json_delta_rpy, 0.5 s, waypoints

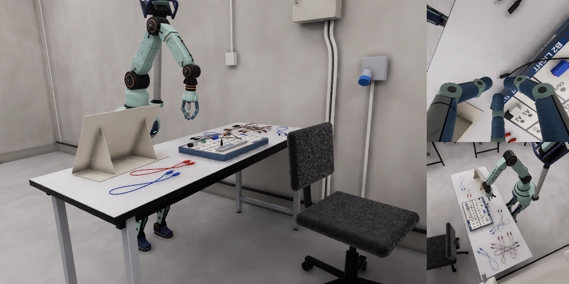R 411 1 917, -13 -2 -99, 99 10 -13, 19, tips 0 -18 147, 15 9 146, -15 9 146. Base. Camera 1603 -1239 1174, -62 75 -23, 78 63 -3

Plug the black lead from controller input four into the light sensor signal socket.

{"arm": {"position": {"x": -7.2, "y": -28.4, "z": 8.5}, "rotation": {"roll": 11.8, "pitch": 3.8, "yaw": -34.5}, "grip": 0.13, "index": {"index_x": -0.3, "index_y": -0.1, "index_z": -0.1}, "middle": {"middle_x": 0.2, "middle_y": -0.2, "middle_z": -0.1}}, "base": {"forward": 0.1, "left": 0.0, "turn_left": 0.0}}
